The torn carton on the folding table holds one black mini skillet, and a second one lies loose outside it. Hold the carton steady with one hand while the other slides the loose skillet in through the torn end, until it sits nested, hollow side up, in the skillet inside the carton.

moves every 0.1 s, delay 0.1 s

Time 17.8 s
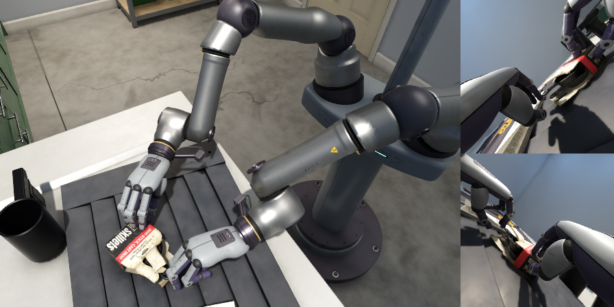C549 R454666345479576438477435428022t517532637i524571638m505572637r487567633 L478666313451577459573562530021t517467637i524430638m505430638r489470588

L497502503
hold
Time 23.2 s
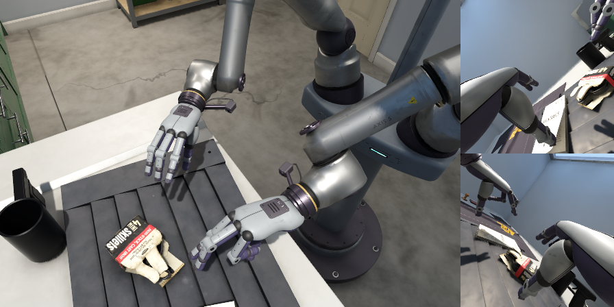C549 R472644365479576438477435428106t517488636i528615637m505615638r482616634 L500638313451578460573561530106t516512636i528385637m505385637r489470588

done
